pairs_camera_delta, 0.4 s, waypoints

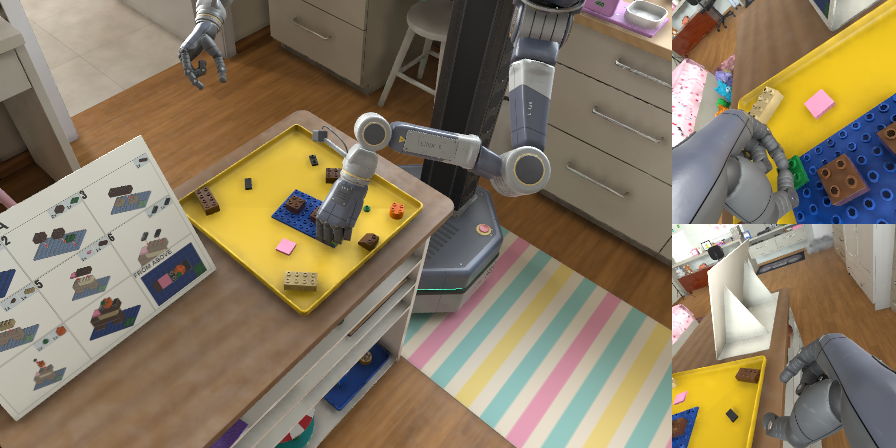R -283 -323 1243, 43 90 0, -84 40 -36, 23, tips 15 20 125, 15 73 125, 7 44 74, -10 41 66, -22 39 59. L -9 24 1144, -3 65 76, 52 -64 56, 0, tips 18 -37 107, 19 -52 108, 6 -44 74, -10 -40 66, -22 -39 60. Base. Camera 916, 3 -64 -77

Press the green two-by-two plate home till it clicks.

R: position x=+0 y=+0 z=+0 rotation rx=+0.1 ry=-0.2 rz=+0.1 grip=+1 thumb thumb_x=+0 thumb_y=+0 thumb_z=-1 index index_x=+0 index_y=+0 index_z=+0 middle middle_x=+0 middle_y=+0 middle_z=+0 ring ring_x=+0 ring_y=+0 ring_z=+0 little little_x=+0 little_y=+0 little_z=+0 | L: position x=+0 y=+3 z=+3 thumb thumb_x=+0 thumb_y=-6 thumb_z=+0 index index_x=+0 index_y=+1 index_z=+0 middle middle_x=+0 middle_y=+0 middle_z=+0 ring ring_x=+0 ring_y=+0 ring_z=+0 little little_x=+1 little_y=-1 little_z=-1 | base forward=+0 left=-1 turn_left=+0.0
